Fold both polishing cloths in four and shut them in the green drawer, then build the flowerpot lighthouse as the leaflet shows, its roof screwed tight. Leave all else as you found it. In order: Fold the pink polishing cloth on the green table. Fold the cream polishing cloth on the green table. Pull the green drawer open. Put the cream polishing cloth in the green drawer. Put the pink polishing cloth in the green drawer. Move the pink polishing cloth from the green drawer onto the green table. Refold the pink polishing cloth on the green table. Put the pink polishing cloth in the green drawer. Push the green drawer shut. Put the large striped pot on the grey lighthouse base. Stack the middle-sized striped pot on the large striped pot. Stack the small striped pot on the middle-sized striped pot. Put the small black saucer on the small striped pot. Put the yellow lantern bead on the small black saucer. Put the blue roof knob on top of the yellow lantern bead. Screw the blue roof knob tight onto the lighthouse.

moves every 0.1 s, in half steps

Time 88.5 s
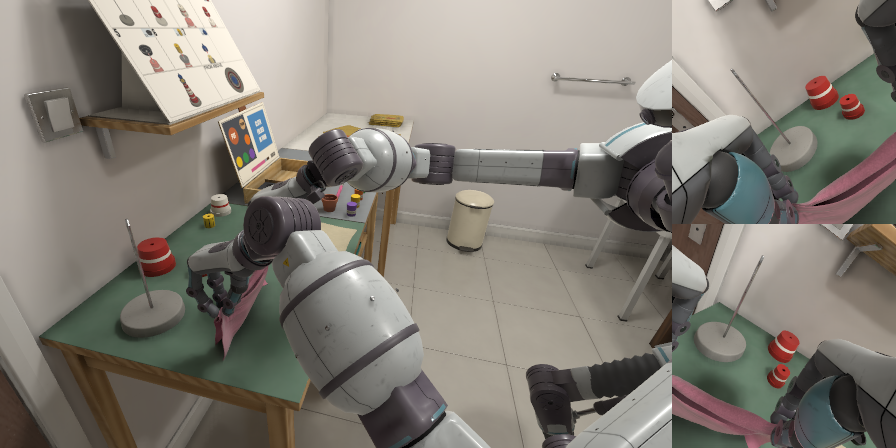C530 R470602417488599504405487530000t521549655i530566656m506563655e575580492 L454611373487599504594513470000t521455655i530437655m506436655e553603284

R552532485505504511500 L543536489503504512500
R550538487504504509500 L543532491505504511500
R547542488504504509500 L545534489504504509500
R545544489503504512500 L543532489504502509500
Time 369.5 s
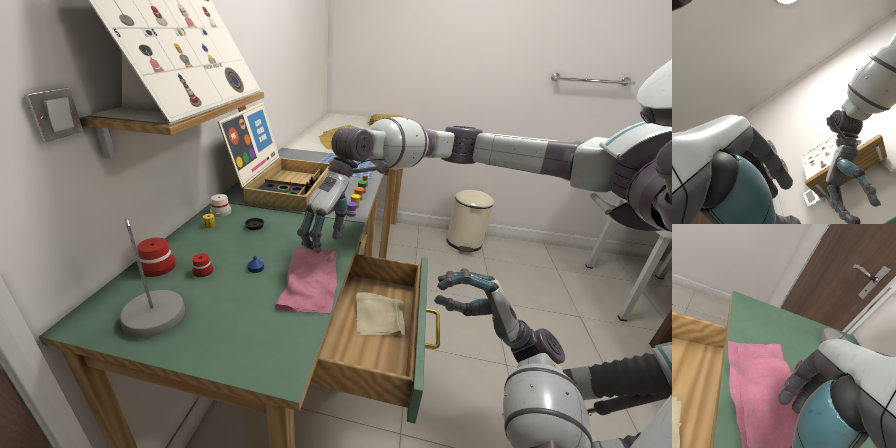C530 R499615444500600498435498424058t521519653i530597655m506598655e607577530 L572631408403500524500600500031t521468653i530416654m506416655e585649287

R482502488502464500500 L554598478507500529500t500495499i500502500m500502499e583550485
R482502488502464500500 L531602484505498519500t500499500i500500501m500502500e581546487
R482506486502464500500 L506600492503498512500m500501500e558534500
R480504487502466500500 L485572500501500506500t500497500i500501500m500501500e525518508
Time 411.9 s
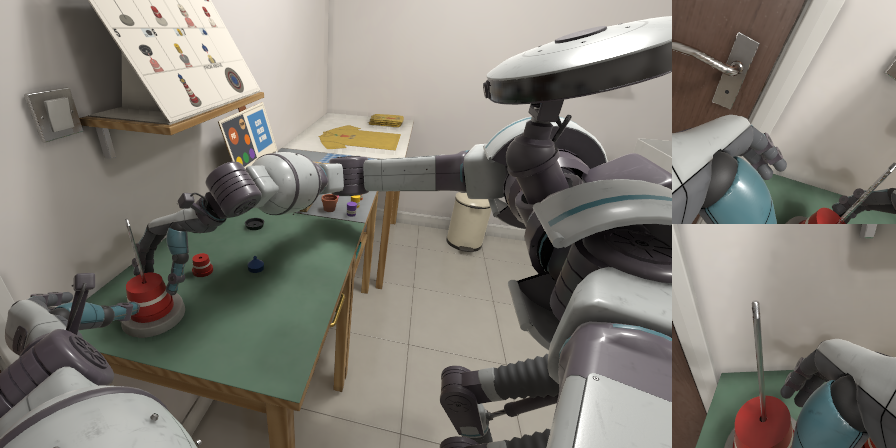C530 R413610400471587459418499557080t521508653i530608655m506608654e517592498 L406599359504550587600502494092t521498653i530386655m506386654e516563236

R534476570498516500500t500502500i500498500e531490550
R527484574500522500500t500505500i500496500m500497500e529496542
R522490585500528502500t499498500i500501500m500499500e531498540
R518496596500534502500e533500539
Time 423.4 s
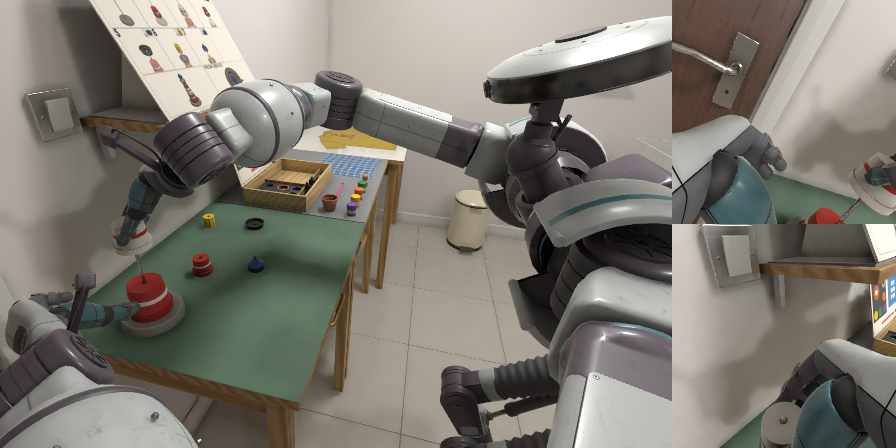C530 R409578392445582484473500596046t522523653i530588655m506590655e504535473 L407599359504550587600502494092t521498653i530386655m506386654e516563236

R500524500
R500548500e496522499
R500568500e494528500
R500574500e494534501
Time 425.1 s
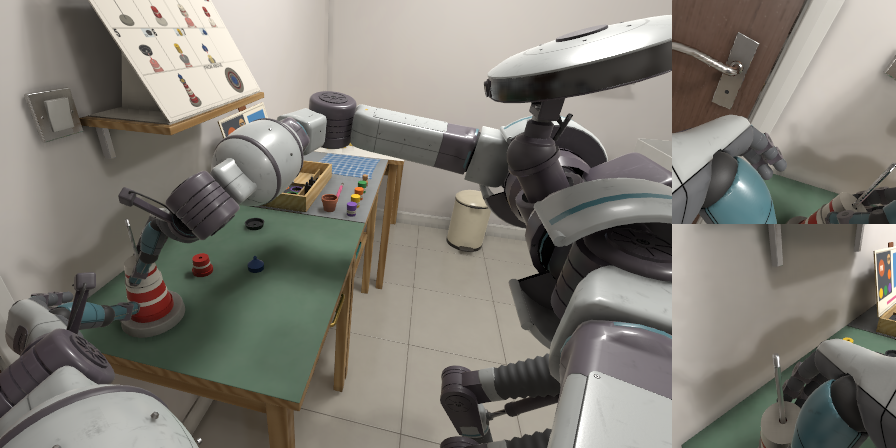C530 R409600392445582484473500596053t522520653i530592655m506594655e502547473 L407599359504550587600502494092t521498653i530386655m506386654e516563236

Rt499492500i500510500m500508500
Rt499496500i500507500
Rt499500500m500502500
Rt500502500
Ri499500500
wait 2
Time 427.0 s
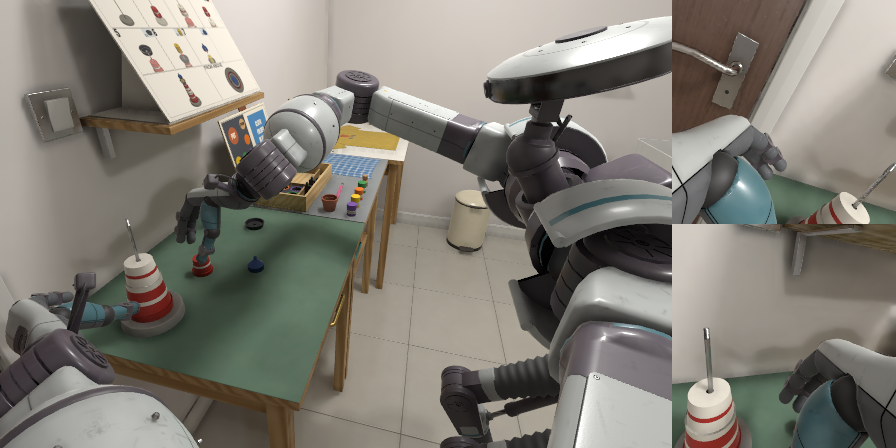C530 R430598408466592480431490571062t521517653i529599655m506599655e518538502 L407599359504550587600502494092t521498653i530386655m506386654e516563236

R499520535512468491500e532502544
R497522536512468491500e531504542
R494524534512466491500e527506534
R492524533512468491500e527500532
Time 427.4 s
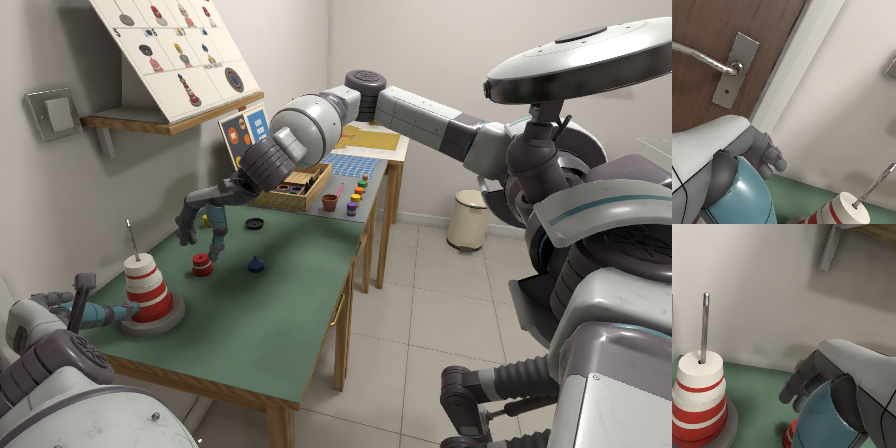C530 R430603416477596483415488551062t521517653i529599655m506599655e524539511 L407599359504550586600502494092t521498653i530386655m506386654e516563236

R489522532510468491500
R487522530510468491500
R487528530512468491500
R485526529512468491500
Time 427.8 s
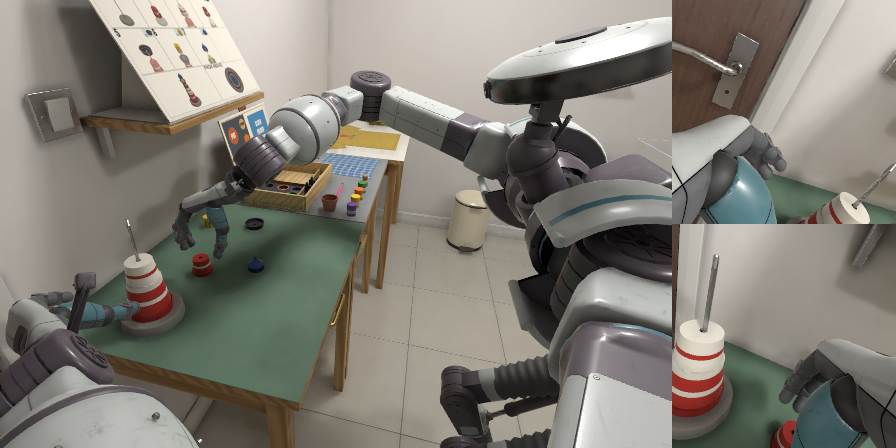C530 R428609423487598487405491528062t521517653i529599655m506599655e528540515 L407599359504550587600502494092t521498653i530386655m506386654e516563236

R484526527512468491500e508500508
R484526527513468493500e505498505
R484526527513468493500e503502503
R484524525510470491500e500506502
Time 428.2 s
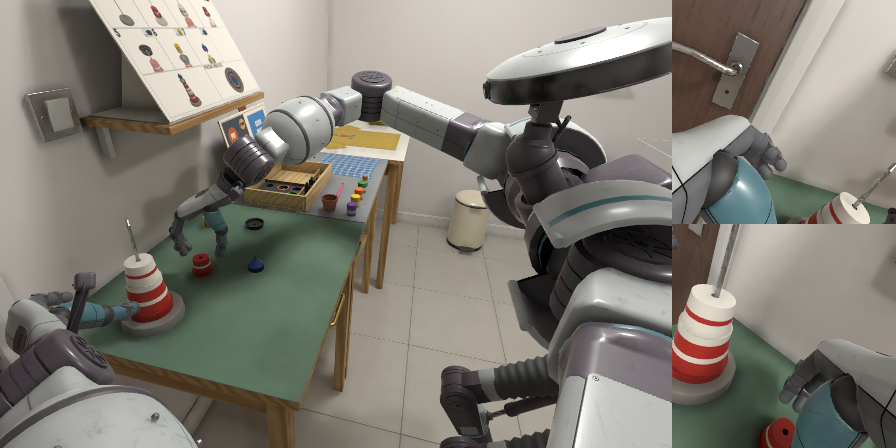C530 R425615429495600495400496504062t521517653i529599655m506599655e529540517 L407599359504550587600502494092t521498653i530386655m506386654e516563236

R487520522509476494500e500502500
R491514515507482496500
R496508507
hold
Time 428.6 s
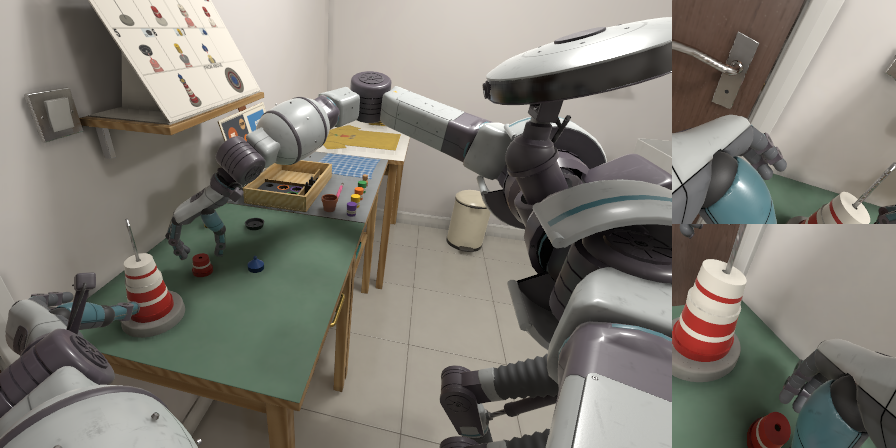C530 R422618432499600500401499490062t521517653i529599655m506599655e529540516 L406599359504550587600502494092t521498653i530386655m506386654e516563236

hold
hold
R499514496500500498500t500503500i500497500m500497500
R496528493t500504500m500498500
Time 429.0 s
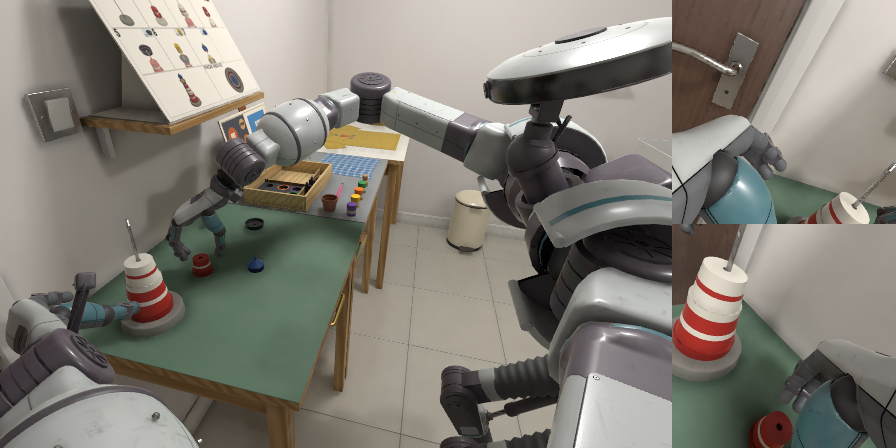C530 R422620432500600500400500490059t522518653i529598655m506598655e529541516 L407599359504550586600502494092t521498653i530386655m506386654e516563236

R496534493500500498500t500501500i500499500
R499528494t500502500i500498500m500498500
R499516496t499500500i500499500m500499500
hold
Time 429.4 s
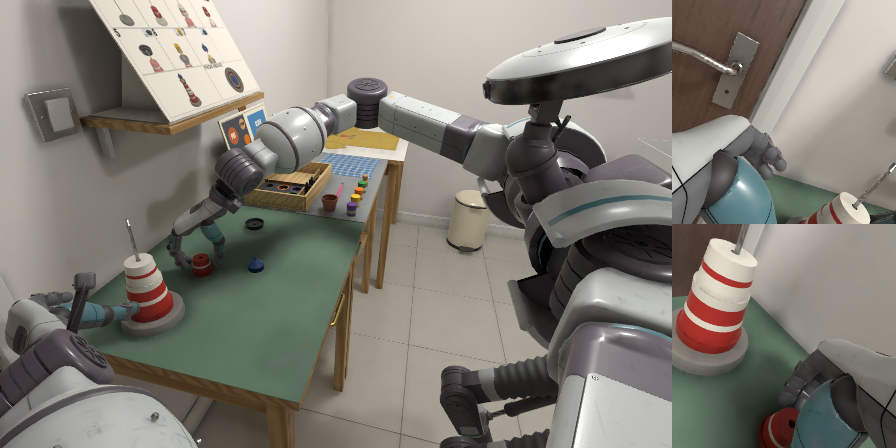C530 R422625431501600500400501490056t521520653i529596655m506596655e527544515 L406599359504550586600502494092t521498653i530386655m506386654e516563236

hold
Rt500501500i500498500m500498500
Rt500505500i500494500m500494500
hold
Rt500505500i500494500m500494500
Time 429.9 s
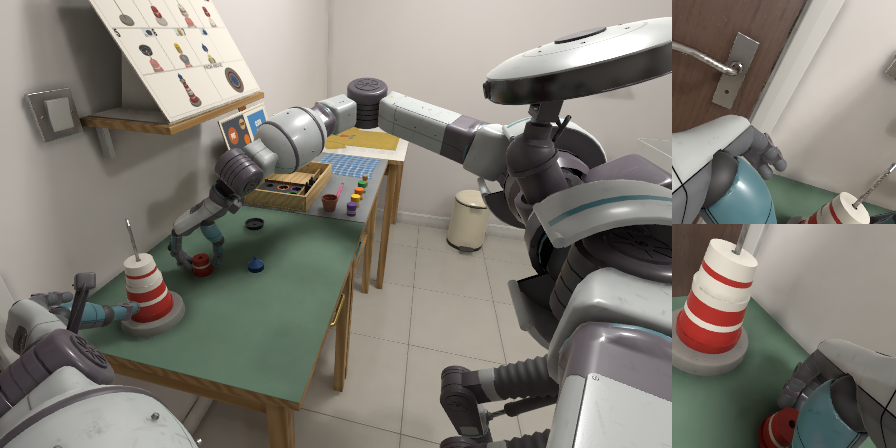C530 R422625431501600500400501490046t521524653i529591655m506591655e527544515 L406599359504550587600502494092t521498653i530386655m506386654e516563236

Rt500504500i500494500m500494500
Rt500504500i500494500m500494500
Rt500504500i501494500m500494500
Rt500505500i501494500m500494500
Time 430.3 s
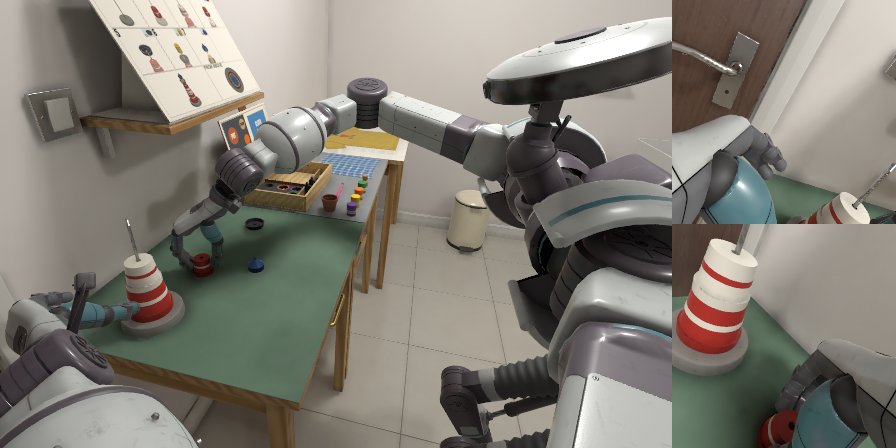C530 R422625431501600500400501490036t521528654i530584655m506584655e527544515 L406599359504550587600502494092t521498653i530386655m506386654e516563236

Rt500505500i500494500m500494500
Rt500502499i500498499m500499499
Rt501512497i499494498m500497498
Rt502522494i500488496m500494497
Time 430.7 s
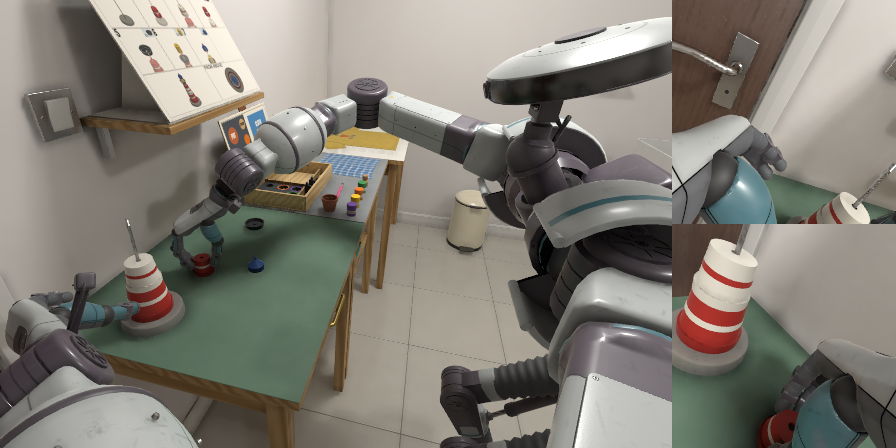C530 R422625431501600500400501490033t522529653i530582655m506583655e527544515 L407599359504550587600502494092t521498653i530386655m506386654e516563236

Rt502529492i499483495m500491497
Rt502524494i500485495
Rt501518496i499487497m501492498
hold
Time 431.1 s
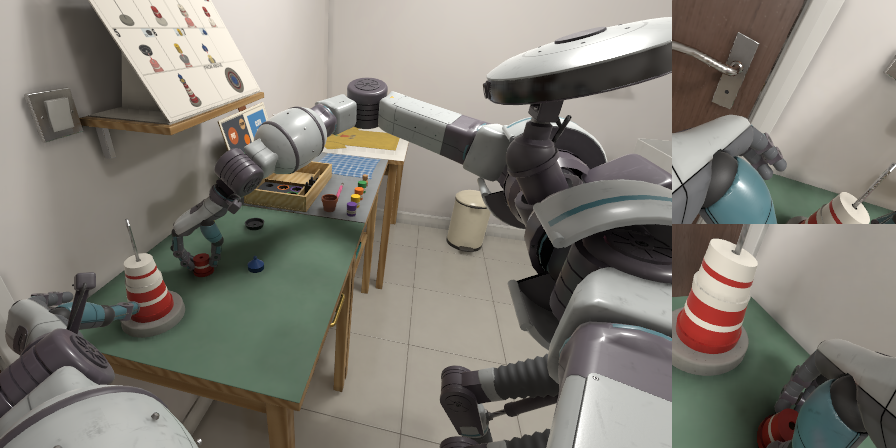C530 R422625431501600500400501490031t522530653i530582655m505582655e527544515 L407599359504550587600502494092t521498653i530386655m506386654e516563236

hold
R501478498e501482498
R504454493e504472499
R512426482t501520495i500487496e507458496
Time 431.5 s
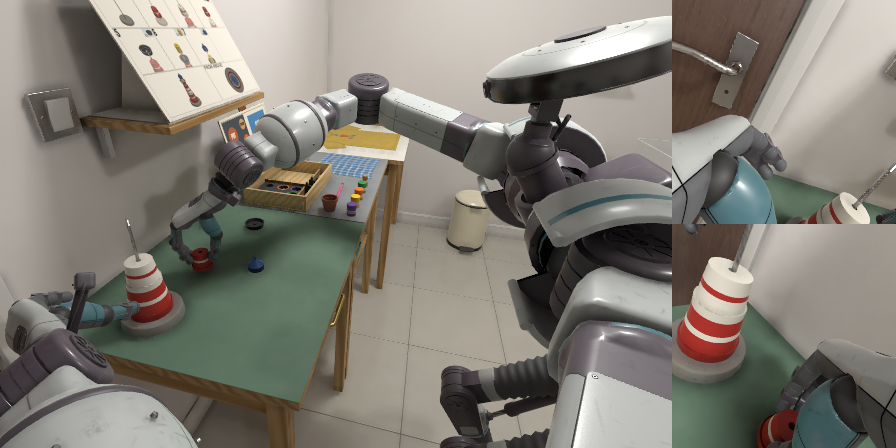C530 R423618430500600500400500490031t522530653i530581655m506582655e528541515 L406599359504550587600502494092t521498653i530386655m506386654e516563236

R520414472t501519496i500488496e507456494
R525408461t501520495i500487496e505448488
R527410454t501523494i499485495m500491496e502450485
R532416447t500519496i499488497m500493497e499452480
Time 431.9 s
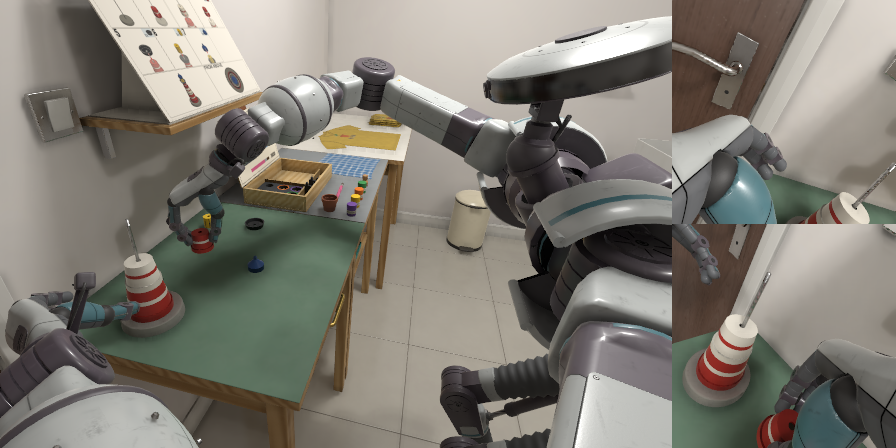C530 R428599421500600500400500490031t522530653i530581654m505582655e529531513 L407599359504550587600502494092t521498653i530386655m506386654e516563236

R529418443e498450476
R522416441t501522494i500487496m501493497e494450468
R514414443t501523494i500486496m501492497e491454465
R497412449e488456460
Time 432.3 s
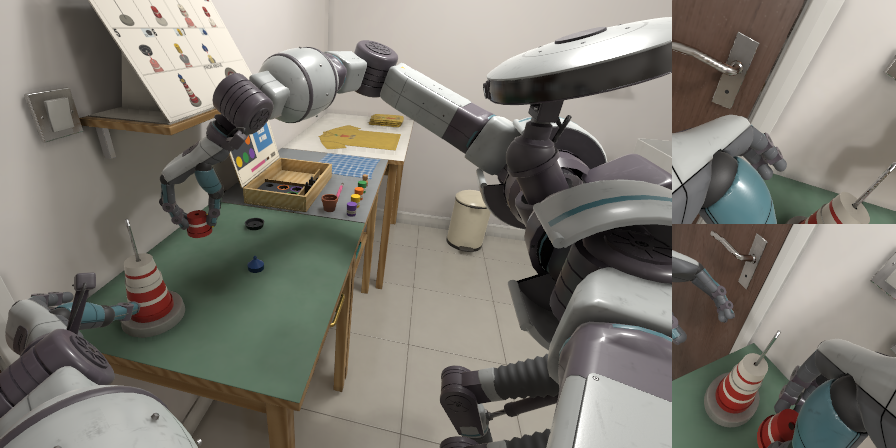C530 R433581409500600500400500490031t521530653i530581655m506582654e528521507 L407599359504550587600502494092t521498653i530386655m506386654e516563236

R480408454t501524493i499485495m501491497e487456456
R463412458t502527492i499483494m501490496e480462447
R450420459e475470442
R438432458e466480432
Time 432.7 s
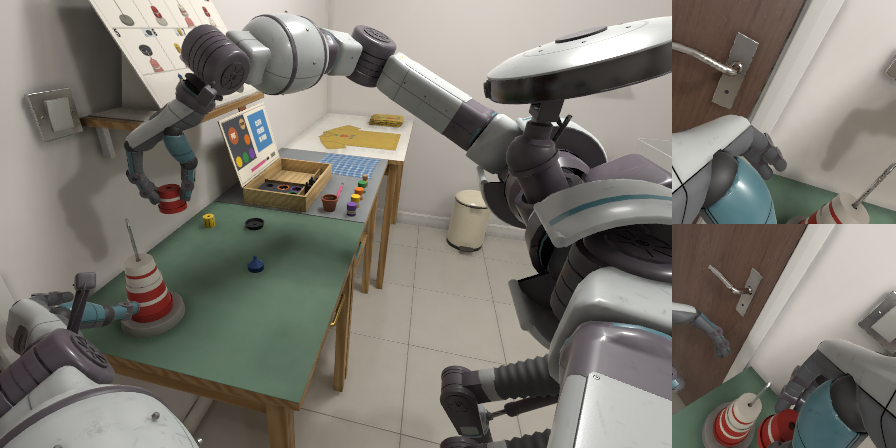C530 R424562399501600500401501490031t521530653i530581654m506582654e523513496 L407599359504550587600502494092t521498653i530386655m506386654e516563236

R429446456500498502500e463488429
R430484458e460504432
R437518464
R460546479
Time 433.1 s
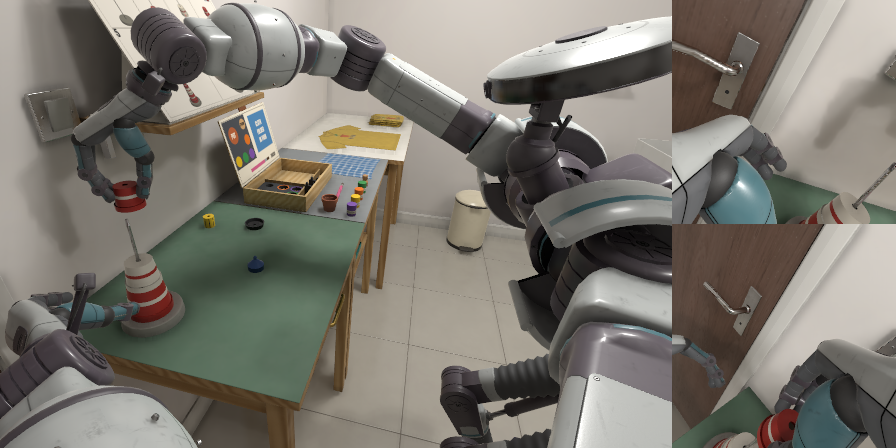C530 R411561391501600500401501489031t521530653i530581654m506582654e515513481 L406599359504550587600502494092t521498653i530386655m506386654e516563236

R483558492
R498556500t501524494i499485496m500491497e493520506
R500548502t501519496i499489497m500493498e498512507
R500526502t501520495i499488496e497510505
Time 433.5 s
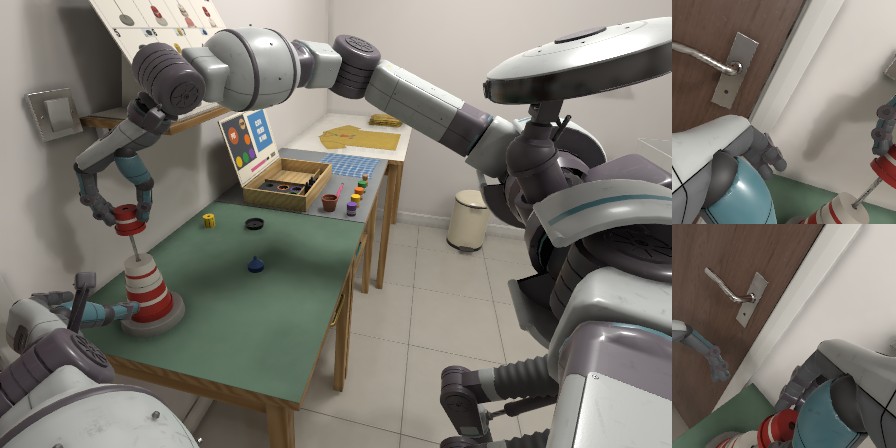C530 R409572391500600500401500489031t521530653i530581655m505582655e513518481 L407599359504550586600502494092t521498653i530386655m506386654e516563236

Rt501519496i500488497e499504502
hold
hold
R500502500
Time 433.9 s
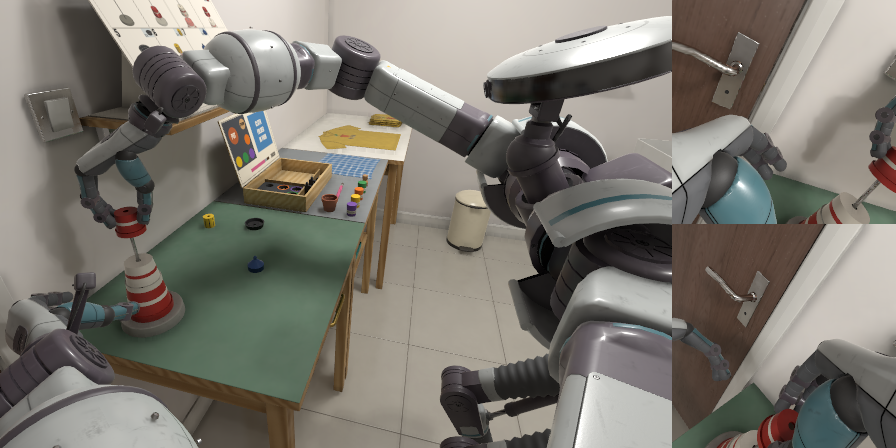C530 R410572391500600500401500489031t521530653i531581655m505582655e513518481 L407599359504550587600502494092t521498653i530386655m506386654e516563236

R498504499
R496508499
R496510499
R498512500
